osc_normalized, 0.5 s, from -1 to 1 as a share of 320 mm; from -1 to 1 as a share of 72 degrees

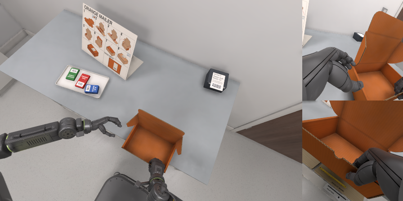R 419 -38 47, -5 26 -96, 99 13 -1, 0, tips 14 34 103, 18 43 106, 4 42 104, -9 40 102, -23 39 91. L 474 178 153, -2 -85 -53, -100 3 0, 39, tips 13 -13 104, 18 -66 105, 3 -65 105, -10 -66 103, -23 -68 92. Base. Camera 419 -19 851, 35 16 -92, 47 -88 2

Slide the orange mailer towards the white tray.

[0.060, 0.002, 0.001, 0.001, -0.001, 0.016, 0.99, 0.000, 0.000, 0.000, 0.000, 0.000, 0.000, -0.003, -0.001, 0.003, -0.002, 0.003, 0.000, 0.000, 0.000, 0.000, 0.000, 0.000, 0.000, 0.000, 0.000, 0.000, 0.02, 0.000, 0.000, 0.000, 0.000, 0.000, 0.000, 0.000, 0.000, 0.000, 0.000, 0.000, 0.000, 0.000, 0.000, 0.000, 0.000, 0.000, 0.000]
